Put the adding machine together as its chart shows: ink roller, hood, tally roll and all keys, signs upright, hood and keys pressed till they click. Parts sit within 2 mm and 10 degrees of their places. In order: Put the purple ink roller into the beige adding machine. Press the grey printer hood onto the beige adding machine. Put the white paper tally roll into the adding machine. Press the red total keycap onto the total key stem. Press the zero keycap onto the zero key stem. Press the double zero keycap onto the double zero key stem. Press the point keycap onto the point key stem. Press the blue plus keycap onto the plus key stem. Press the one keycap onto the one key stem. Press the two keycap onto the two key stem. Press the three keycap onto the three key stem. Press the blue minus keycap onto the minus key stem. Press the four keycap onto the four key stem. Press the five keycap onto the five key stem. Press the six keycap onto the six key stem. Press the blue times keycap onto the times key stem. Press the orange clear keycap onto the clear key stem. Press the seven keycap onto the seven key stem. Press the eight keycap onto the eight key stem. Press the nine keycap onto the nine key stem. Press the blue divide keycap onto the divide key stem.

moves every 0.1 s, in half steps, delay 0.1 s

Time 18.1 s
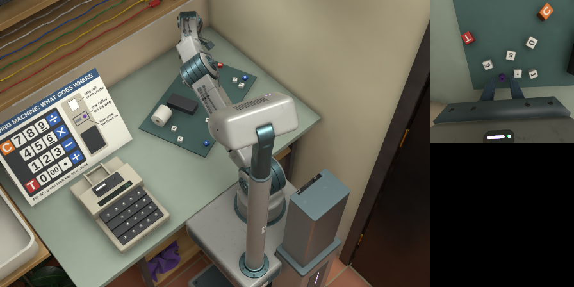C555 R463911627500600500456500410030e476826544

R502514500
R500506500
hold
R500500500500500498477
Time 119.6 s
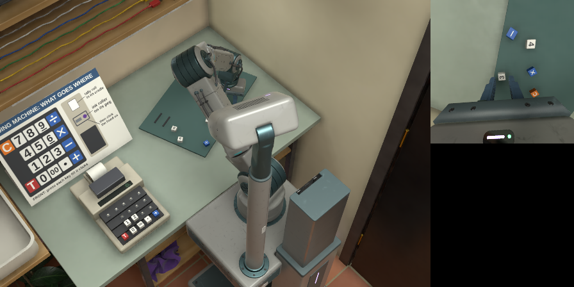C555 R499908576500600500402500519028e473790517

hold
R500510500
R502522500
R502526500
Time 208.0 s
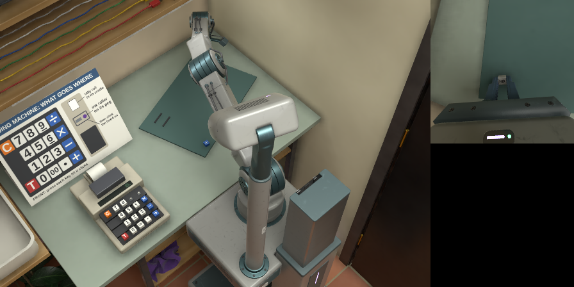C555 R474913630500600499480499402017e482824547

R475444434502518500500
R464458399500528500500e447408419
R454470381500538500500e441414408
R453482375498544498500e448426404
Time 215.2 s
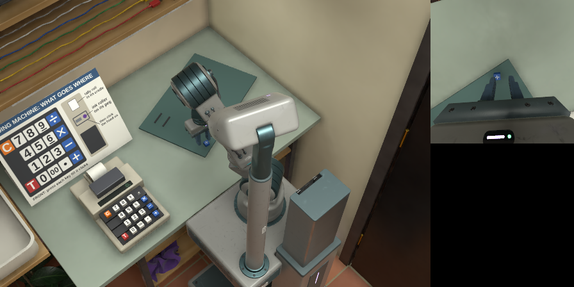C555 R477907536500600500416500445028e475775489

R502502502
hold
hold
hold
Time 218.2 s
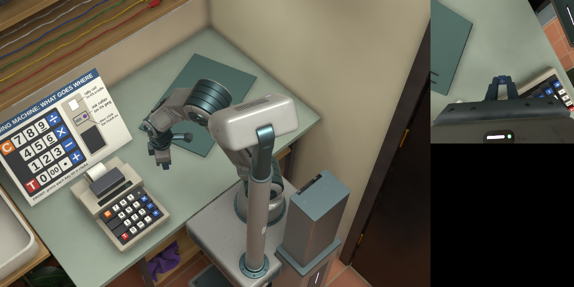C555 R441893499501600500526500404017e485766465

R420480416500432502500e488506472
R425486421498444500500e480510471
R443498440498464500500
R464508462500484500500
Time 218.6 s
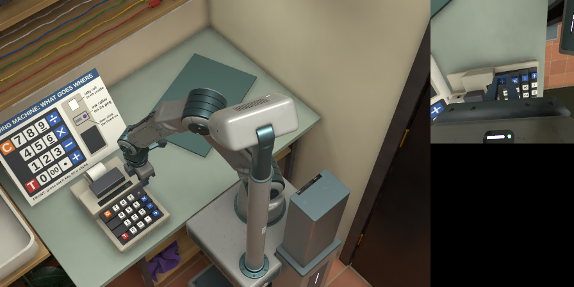C555 R425890482500600500563500422017e482768460

R482508483
hold
hold
hold
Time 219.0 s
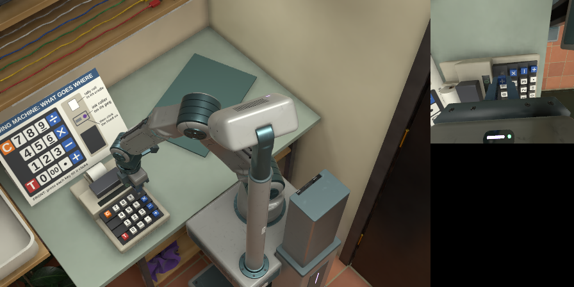C555 R423892480500600500565500424017e480769459

hold
hold
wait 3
R502512500
R502522500
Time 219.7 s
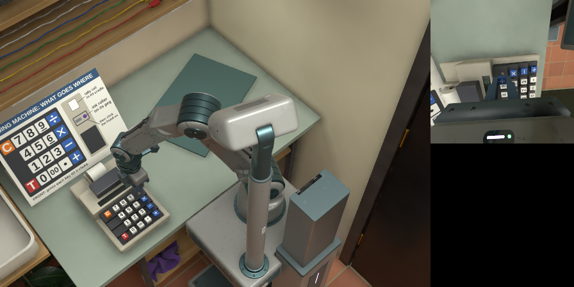C555 R423892480500600500564500423017e479769459

R500526500
R498524500
R500520500
R500516500
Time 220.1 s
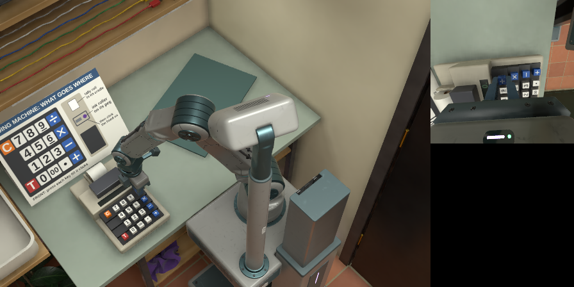C555 R423898480500600500564500423017e475771459

R500514500
R500514500
R500514500
R500518500500498500500
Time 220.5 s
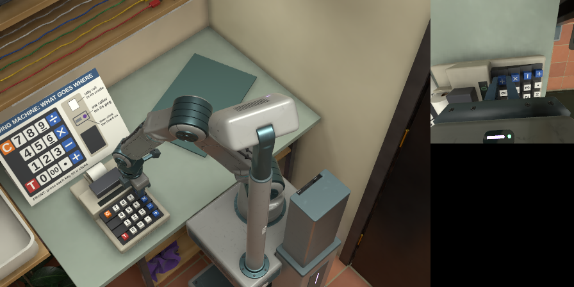C555 R423899480500600500564500423017e474772459

hold
hold
R500508500
R502500500
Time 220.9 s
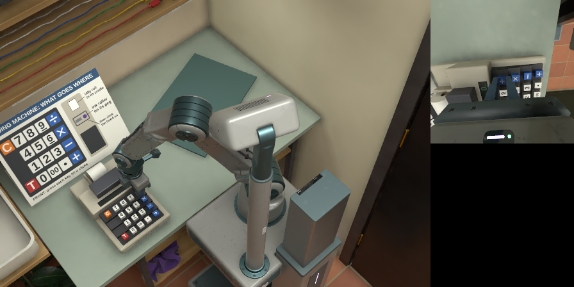C555 R423899480500600500565500424017e474772459

R502498500
hold
hold
R500500500
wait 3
R500500500500500500510
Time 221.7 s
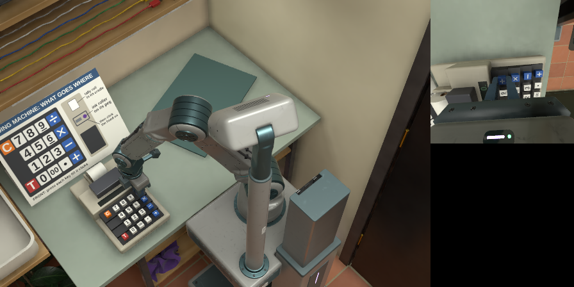C555 R423899480500600500565500424017e474772459

R500500500500500500506
hold
hold
R500490500
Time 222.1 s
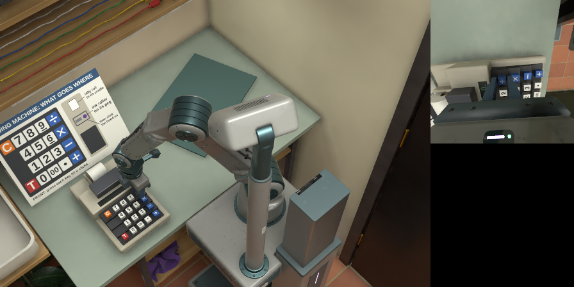C555 R423899480500600500565500424023e474772459

R499464496
R493436485
R481414465
R469408445500500500540
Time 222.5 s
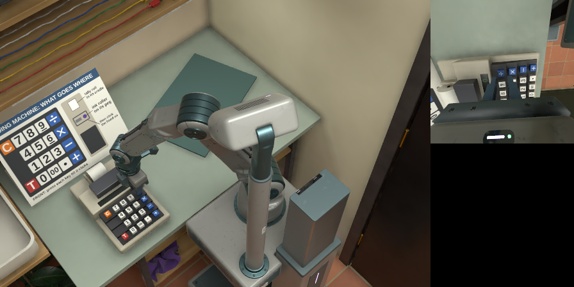C555 R421887476500600500565500424023e483768458

R458416431500500500540
R457434429500500500540
R466454441500500498537
R478472462
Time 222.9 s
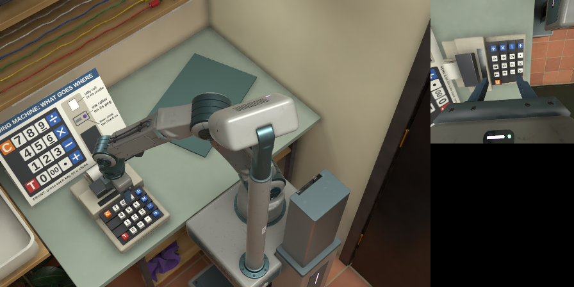C555 R413872462500600500565500424092e487766455

R491488484
hold
hold
hold
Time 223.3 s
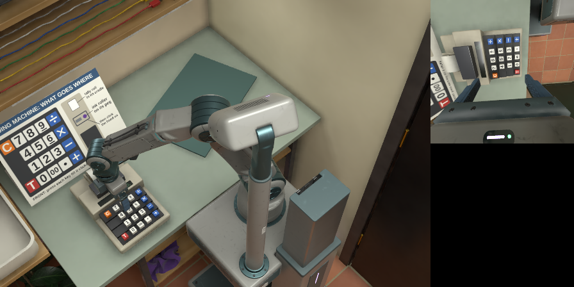C555 R412871460500600500565500424100e487766455

hold
hold
hold
hold
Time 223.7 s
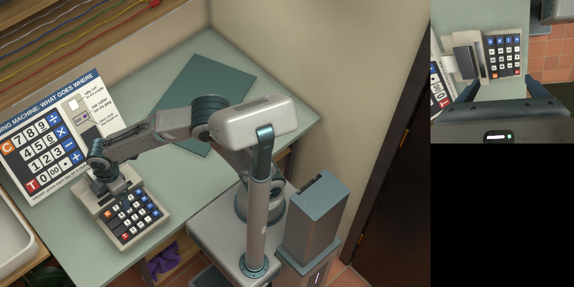C555 R412871460500600500565500424100e487766455

hold
hold
hold
hold
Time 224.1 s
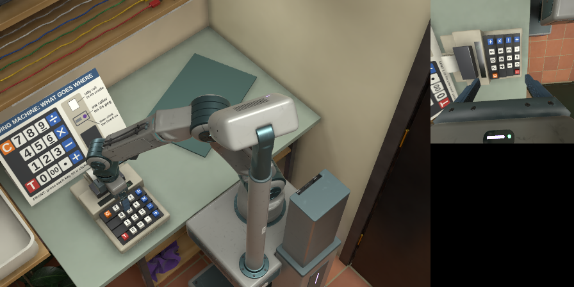C555 R412871460500600500565500424100e487766455

done
